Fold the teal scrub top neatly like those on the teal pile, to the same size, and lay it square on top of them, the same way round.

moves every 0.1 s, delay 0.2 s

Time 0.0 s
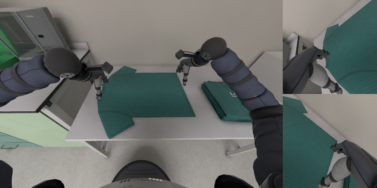C547 R559585359500600500498500600096t515488623i521606624m504606625r487607622l472604602e616577292 L456582331500600500503500400096t515512623i521394624m504394625r487393622l472396602e381557285 E499547

hold
E490499
E466497
E433494
E400491
E379489
E373488
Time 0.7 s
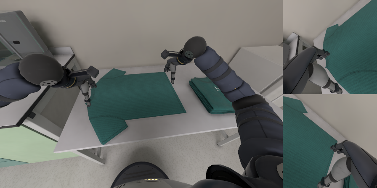C546 R528586368500600500475500597096t515488623i521606624m504606625r487607622l472604602e598577316 L434583317500600500526500403096t515512623i521394624m504394625r487393622l472396602e372557255 E485546

E384489
E411491
E447495
hold
hold
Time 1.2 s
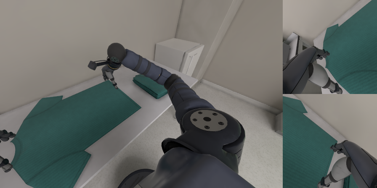C543 R450587360500600500427500568096t515488623i521606624m504606625r487607622l472604602e537579353 L398584266500600500573500432096t515512623i521394624m504394625r487393622l472396602e379558180 E453543

hold
hold
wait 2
R502502500t500505501i500496501m500495500r500495500l500497502 L502502499500499500500t500495501i500504501m500505500r500505500l500503502
R505505500500499500500t500512501i500488501m500488500r500488500l500491505 L504506499500498500500t500489501i500512501m500512500r500512500l500509505
R510510500500498500500i500488501m500488500r500488500 L507511499500497500500t500489501i500512501m500512500r500512500
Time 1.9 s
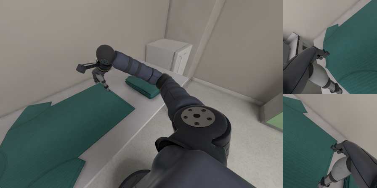C543 R446587358500600500425500566096t515489623i521605625m504605625r487606622l472604603e534579354 L397584263500600500576500435096t515511623i521395625m504395625r488394622l472396602e380558177 E451543

R514515501500497500500t500513500i500488500m500488500r500488500l501491504 L510515498500495500500t500487500i500512500m500512500r500512500l501509504
R518520501500496500500t500512500i500489500m500488500r500488500l501491503 L513520497500493500500t500488500i500511500m500512500r500512500l501510503
R521523501500496500500t500513500i500489500m500488500r500488500l501491502 L516525496500492500500t500488500i500511500m500512500r500512500l500510502
R524526501500495500500t500512500i500489500m500488500r500488500l500491501 L518528495500491500500t500488500i500511500m500512500r500512500l500508501
R527529501500494500500t500505500i500496500m500495500r500495500 L520531495500490500500t500495500i500501500m500501500r500505500l500505500e500513518
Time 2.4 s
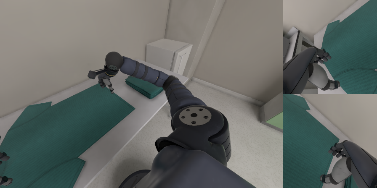C543 R454596359500600500421500561062t515509624i521585626m504585625r488585622l473589609e546582353 L403594262500600500582500443062t515492624i521415626m504415625r488414622l473412609e380562180 E451543

R529531501500494500500t500503500i500495500m500495500r500495500l500495500 L521533495500489500500t501485498i500506499m500503499r500504500l500505500e500509521
R529531501500494500500t500499500i500499500m500499500r500498500l500496500 L521533495500489500500t500497500i500503500m500503500r500502500l500505500e499501522
R528531501500495500500t500506499i500495499m500498499 L521533495499490500500t500491499i500508499m500505499l500503500e499499525
R527530501499495500500t500502500i500499500m500499500 L520532495499490500500t499504501i500501501m500502501e501500529
R525528501499495500500t500505500i500496500m500498500 L518530496500490500500m500501500r500501500e502498530
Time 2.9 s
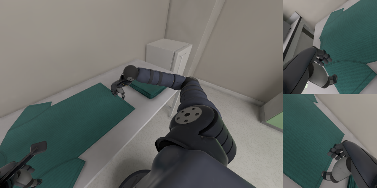C543 R469613359500600501415500552048t515515624i521577625m504578625r488578622l473580609e570578347 L414612259500600500592500460042t516480624i521424625m504422625r488422622l473420609e380566192 E451543

R523525501500495500500t500499500i500501500m500499500 L516526496500491500500i500498500e503496529
R519520501500496500500t500499500 L514521496500493500500e503499524
R515516501500497500500 L511517497500494500500e503500520
R510512500500498500500 L507512498500496499500e503497514
R507507500 L504508499499498499500e503497510
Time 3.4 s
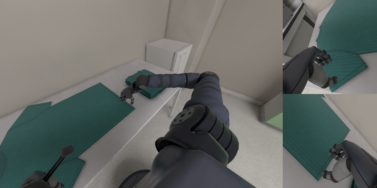C543 R480625360500600500411500545045t515517624i521577625m504577625r488578622l473580609e582568342 L422625257499600501597501475045t515483625i521423625m504423625r488423622l473420609e381566206 E451543

R503503500 L502504500499499500500e501499506
Le500500502
hold
hold
E508501
E531506
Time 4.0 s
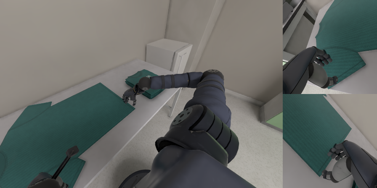C543 R482627360500600500410500544045t515517624i521577625m504577625r488578622l473580609e583566342 L423627257500600500597500477045t515483625i521423625m504423625r488423622l473420609e382565209 E451543

E564512
E597518
E619522
E625524
E613522
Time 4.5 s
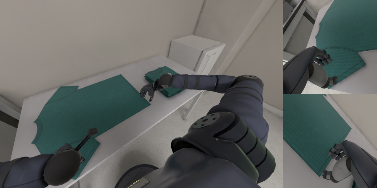C547 R529626359500600500431500573045t515517624i521577625m504577625r488578622l473580609e618565307 L438626283500600500583500444045t515483625i521423625m504423625r488423622l473420609e382564253 E472547

E585516
E550509
hold
hold
hold
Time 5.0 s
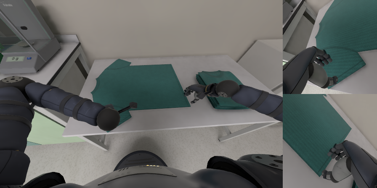C551 R581624337500600500468500595045t515517624i521577625m504577625r488578622l473580609e640563253 L466624306500600500552500415045t515483625i521423625m504423625r488423622l473420609e403562302 E497551

hold
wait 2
R500502500 L500501500e501497501
R500504500 L499503500e502495501
R500507500 L499507500e502495502
R500509501 L499509500e503496502
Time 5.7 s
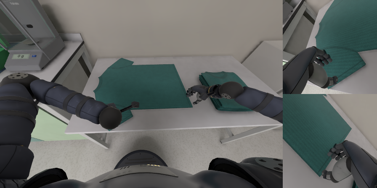C552 R582626336500600500469500595045t515517624i521577625m504577625r488578622l473580609e640563251 L467625307500600500551500414045t515483625i521423625m504423625r488423622l473420609e404561303 E497552

R499511501 L499511500e502501501
R499512501 L499513500e501505500
R499514501 L498514500
R499514501 L498514501
R499512501 L499512501
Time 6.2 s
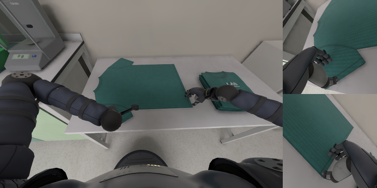C552 R582632337500600500469500595045t515517624i521577625m504577625r488578622l473580609e639567252 L466632307500600500551500414045t515483625i521423625m504423625r488423622l473420609e405562304 E497552

R499510501 L499510500
R500507501 L499507500
R500504500 L499505500
R500502500
R500502500
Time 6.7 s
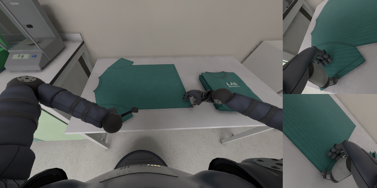C552 R582636337500600500469500595045t515517624i521577625m504576625r488578622l473580609e638570253 L466636307500600500551500414045t515483625i521423625m504423625r488423622l473420609e405565303 E497552

Rm500501501
Lm500500501
Rt500504501i500497501m500497501r500496500l500496500 Lt500495500i500503501m500504501r500504500l500505500
R500502501t500505500i500496500m500496500r500495500l500495500 L499502501i500504500r500505500
R499502502i500495500m500495500r500495500l500495500 L498503502t500495500i500505500m500505500r500505500l500505500
R499502503t500505500i500494500m500495500r500495500l500495500 L498503502t500495500i500506500m500506500r500505500l500505500
R499502503t500504500m500495500r500495500l500495500 L498503502m500505500r500505500l500505500
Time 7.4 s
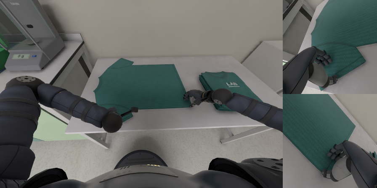C551 R581636338500600501469499595038t515521624i521574625m504573625r488573622l473575609e638570254 L466636308500600500551500414039t515480625i521427625m504427626r488427622l473425609e404565303 E497552

R499502503t500504500i500495500m500495500r500495500l500495500 L498503503t500495500i500505500m500505500r500505500l500505500
R499502503t500504500i500494500m500495500r500495500l500495500 L498503503t501495500i500506500m500506500r500505500l500505500
R499502503t500504500i500494500m500495500r500495500l500495500 L498502502t501494500i500506500m500505500r500505500l500505500
R499502502t500504500i500495500m500495500r500495500l500495500 L498502502t501494500i500505500m500505500r500505500l500505500
R499502502t500505500i500494500m500495500r500495500l500495500 L498503503t500494500i500506500m500506500r500505500l500505500
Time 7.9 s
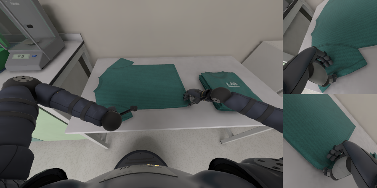C551 R581636340500600501469499595025t515526625i521566626m504566625r488566622l472568609e638572255 L465636309500600500551500414026t515475625i521435626m504435626r488435622l472433609e403564302 E497552

R500502503t500505500i500494500m500495500r500495500l500495500 L498503503t500494500i500506500m500505500r500505500l500505500
R500502503t500505500i500494500m500495500r500494500l500495500 L498502503t500494500i500506500m500506500r500505500l500505500
R499502503t500505500i500494500m500495500r500494500l500495500 L498502503t500493500i500506500m500506500r500505500l500505500
R499502503t499505500i500494500m500495500r500494500l500495500 L498503503t500493500i500506500m500506500r500505500l500505500
R499502502t499505500i500494500m500495500r500494500l500495500 L498503502t500493500i500506500m500506500r500505500l500505500
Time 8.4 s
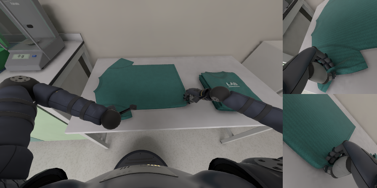C551 R580636341500600501469500595011t516533625i521558626m504559625r488557622l472560609e637574256 L464636311500600500551500414010t515468625i521443626m504443626r488442622l472441609e402563302 E497552

Rt500506499i500493499m500495500r500494500l500495500 Lt501493499i500507499m500506499r500506500l500505500
R500502501t500506500i500493499m500495500r500494500l500495500 L499503501t501492499i500507498m500506499r500506500l500505500
Rt500507499i500493498m500495499r500495499l500495500 Lt501496499m500506499r500506500l501505500
R500502500t500502499m500494499l501495500 Lt502482495i499509497m500504498l501504500
Ri500497499m500494499 Lt504469488i498516494m501507496
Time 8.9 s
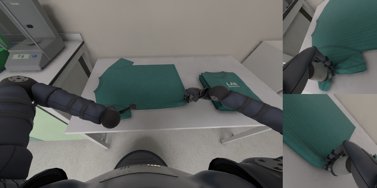C551 R580636342500600501469500595002t515536626i521552626m504553626r487548622l472552609e637575256 L464636311500600500551500414002t514465626i521449626m504449626r488451622l472448609e401563302 E497552

Rt500511497i499495498m500498499 Lt505460480i497521490m501509494
Rt502525492i499489496m501496497 Lm501511494
Rt504536484i498483492m501493495
Rt504538481i498480490m501491494 Lt505462481
hold
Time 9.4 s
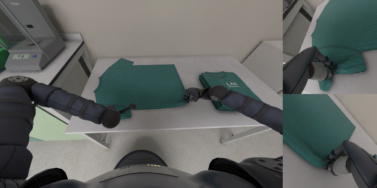C551 R580636342500600500469500595000t515537625i522552626m504552626r487547621l473549609e637575256 L463636311500600500551500414000t515463625i522449626m505448626r488453622l473451609e401563302 E497552

hold
R500499501498501499500m500490495 L500492501499502499500e497490499
R500496502496502499500 L500482502498505499500e492481497
R500493503495502499500 L499477505498506499500e489479494
R500492503495503499500t505536482 L499476506498506499500
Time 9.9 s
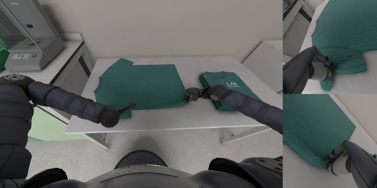C552 R580635342501600497471503596000t515538625i520553626m504552625r487547621l473549609e636575257 L463632312501600499548498412000t515463625i522449626m505448626r488453622l473451609e400559300 E497552

R500492503496503498500 L499476508498505499500
R499493504496502498500 L500477510498505499500
R499493505496502499500i499478490 L499478513498506499500
R500494506495503499500 L499479515498506499500
R500494507495503499500 L499479517498506499500
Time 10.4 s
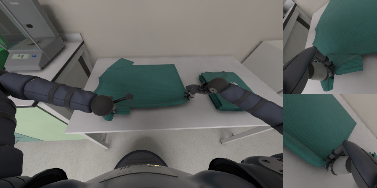C552 R580631344503599489475511596000t515539625i520553626m503551625r487547621l473549609e634578262 L463619316502600495538494408000t515462625i522449626m505448626r488453622l473451609e394549296 E497552

R499494507496502499500 L499481518498506499500e494484492
R500494507496503499500 L498482520498505499500
R500495508496503499500 L498483521498505499500
R499495509495502499500 L499485522498506499500
R499496509495502499500 L499487524498506499500
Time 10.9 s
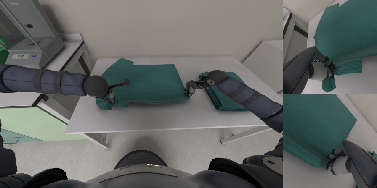C552 R580628347504598480481520596000t515539625i521553626m503551625r487547621l473549609e631581269 L462609327503599490529490405000t515462625i522449626m505448626r488453622l473451609e390542292 E497552

R500496510496503499500 L498488525498506499500
R500496510496503499500 L498489526498506500500
R500497510496503499500 L498491526498505500500
R499498509496502499500 L499493525498505499500e506496504
R499499506497501499500 L499497516
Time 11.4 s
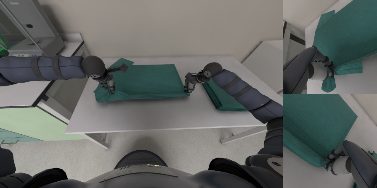C552 R580626352504596472486529595000t515539625i521553626m503551625r487547621l473549609e626583277 L461602340502599486518485403000t515462625i522449626m505448626r488453622l473451609e390540292 E497552

R500499502 L499499505500501500500
hold
L500499499
hold
hold
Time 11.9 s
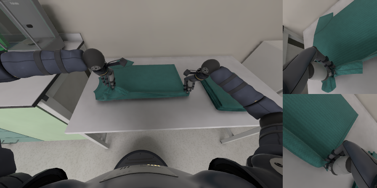C552 R580625354505595469487531594000t515539625i521553626m503551625r487547621l473549609e624584279 L461602344502599484515484402000t515462625i522449626m505448626r488453622l473451609e391540292 E497552

L500500500
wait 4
R500500500 L500500502500501500500
R500500504498501500500 L499499512499503500500
R500499509496502500500 L499497523498504500500
R500499511496503500500 L499499528498505500500
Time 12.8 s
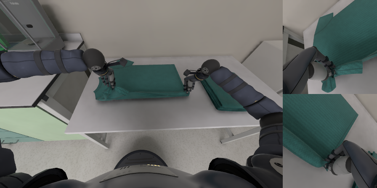C552 R580625354505595469487531594000t515539625i521553626m503551625r487547621l473549609e623584280 L461602345502599484514484402000t515462625i522449626m505448626r488453622l473451609e391540293 E497552

R499500511496503499500 L498501529498506500500
R500500511495503499500 L498502527498506499500
R499500510495502500500 L499503527498506499500
R499501510496502500500 L499506527498506500500e513502510
R500502510496503499500 L499508526498506500500
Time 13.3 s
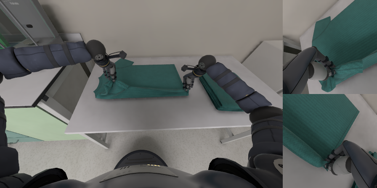C552 R580625360503592460493540591000t515539625i521553626m503551625r487547621l473549609e618585288 L460602360501598480504480402000t515462625i522449626m505449626r488453622l473451609e397542297 E497552

R501502510496503499500 L499509525498505500500
R500503509496502500500 L498512524498505500500
R500504508496502500500 L498513523499506500500
R499504508495503500500 L499514522499506500500
R500504508495503499500 L499516520498506500500
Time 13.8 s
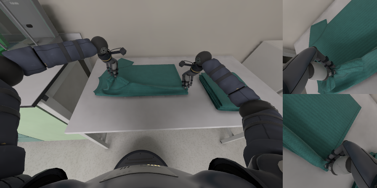C552 R579626364501588453497547588000t515539625i521553626m503551625r487547621l473549609e612584294 L459607374498597475493475403000t515462625i522448626m505449626r488453622l473451609e405546303 E497552

R500505507496503499500 L499517518498506500500
R500506506496502500500 L499518517498505501500
R500505506496502500500 L500519515498505501500
R500506505496503500500 L500521513499506500500
R500506504495503500500 L499522511499506500500
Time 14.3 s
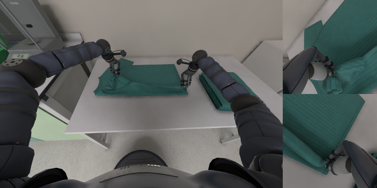C552 R579629368499584445501555584000t515539625i521553626m503551625r487547621l473549609e605584300 L459616384495596471483471406000t515462625i522448626m505449626r488453622l473451609e414554309 E497552

R500506503495502500500 L499522509498506501500
R500507503496502500500 L500522507498505501500
R500508502496503500500 L501523504498505501500e517511505
R500506501496503500500 L500522503498505501500
R500503500 L500513502499504500500
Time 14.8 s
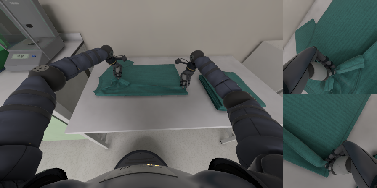C552 R579633370496579438505562579000t515539625i521553626m503551625r487547621l473549609e600583304 L459628389491594468473467410000t516462625i522448626m505449626r488453622l473451609e424562312 E497552

R500501500499500500500 L500505500
L500500499501500500500
hold
hold
hold
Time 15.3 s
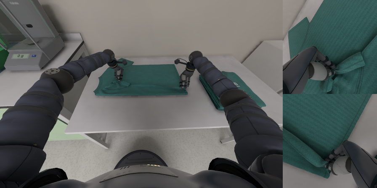C552 R579634370495577436507564576000t515539625i521553626m503551625r487547621l473549609e598583305 L458633390489594468469466411000t516462625i522448626m505449626r488453622l473451609e426564312 E497552

hold
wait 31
R501499502507500500500 L500500502505500498500
R501498504514500499500t504527487i499485493m501496497r499505501l498505501 L501499503510500497500t503471486i497515493m500505496r499495500l498496501
R501498503516499499500t502505497i500503499m501510500r500511501l498513501 L501499502512500496500t500495496i499496499m499491499r499488501l498487501
R500498504516499499500t500485500i499516501m501517501r500522502l499525501e520504482 L502498503512500495500t500516500i500482500m499483500r499478501l499477501
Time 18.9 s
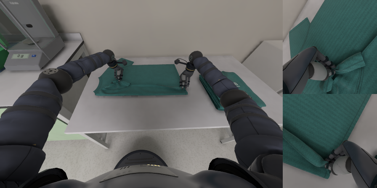C552 R579634371495581441507559581000t515539625i521553626m503551625r487547621l473549609e602585301 L459633390490596473469471409000t516462625i522448626m505449626r488453622l473451609e421563310 E497552

R500498505516499499500t499478500i498521500m500520500r500523501l500520500 L502499504511500496500t500522500i502481500m500480500r500478500l501477499
R501498505515499499500t500476501i498518499r500515499l501512499 L503499505511500496500t500523501i501482499m500483500r501485499
R501499505515499499500t500489500m500508500r500508498l501506499 L503499506511500496500t500510500m500492500r501492499
R500500506514499499500i500503499l501504499 L503500507510500496500t500502500i500497499
R500500506514498500500t500501500 L502501508509500497500
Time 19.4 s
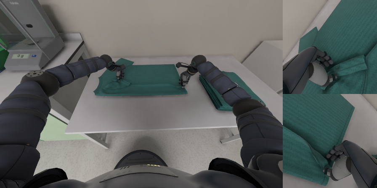C552 R580633374498595468506532594039t515519624i521573626m504573625r487572622l472573610e612587292 L460633394498600494467494406040t515481625i521427626m504426625r487428622l472425609e412564307 E497552

R501500506515498500500 L503501509508500497500
R500500506515498499500t500501500 L503500510507500498500t500499500
R500500507515498499500 L504499511506500498500
R500499508514498500500 L504500512504500498500
R500498509512499500500 L504500512503500499500
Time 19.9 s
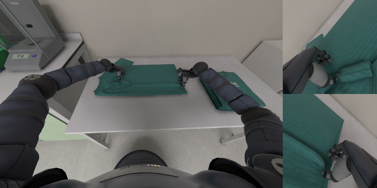C552 R580633379500600495503505600041t515519624i521575625m504575625r487575621l472577609e617590285 L462633399503599510467510406041t515481625i521426625m504426625r487425622l472424609e411567306 E497552

R499498510510499500500 L505500513e513500504
R500500510507498500500 L505500513501500500500e515500505
R500500511 L505499513501500500500e515502504
R500500512502499500500 L505500513501500499500e517504506
R499500513 L504500513e517504504
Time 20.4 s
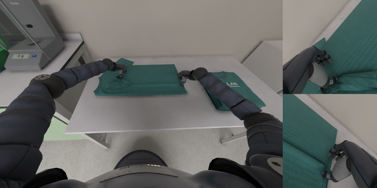C552 R580633385500599514500486599041t515519624i521575625m504575625r487575621l472577609e617592283 L465633406504599513468514406040t515481625i521426625m504426625r487425622l472424609e419568309 E497552

R499500512501499500500 L504500512501500500500
R499500510 L504500511
R500499509501499500500 L503500510501500500500
R500497509501499500500 L503497509
R499495508501499500500 L503495507
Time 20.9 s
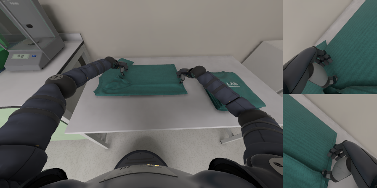C552 R579633391500599515498485599041t515519624i521575625m504575625r487575621l472577609e614592287 L467633413505599515468515407040t515481625i521426625m504426625r487425622l472424609e428571311 E497552

R499492507501499500500 L502493505501500500500
R500490507 L501490504
R499487506500499500500 L500488502
R499486505500499500500 L500487500
R500484505 L499484498
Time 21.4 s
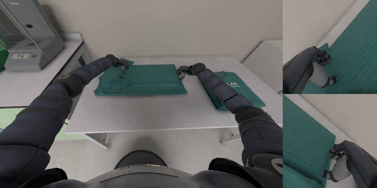C552 R579629396499599517496483599041t515519624i521575625m504575625r487575621l472577609e612591290 L468629416506599516468517407040t515481625i521426625m504426625r487425622l472424609e432569312 E497552

R500482504 L500482496
R499479504501499500500 L499479495501500500500
R499480503 L499480493
R500487502 L499487495
L500496498
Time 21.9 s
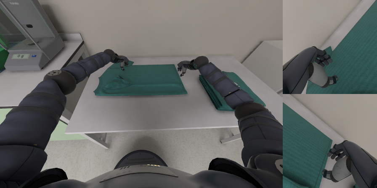C552 R579619398499598518495482598041t515519624i521575625m504575625r487575621l472577609e611587293 L468620414505598517468518407040t515481625i521426625m504426625r487425622l472424609e424563312 E497552

hold
hold
R500500499 L500499500
L500499499
R500500498 L500500498 B501500500
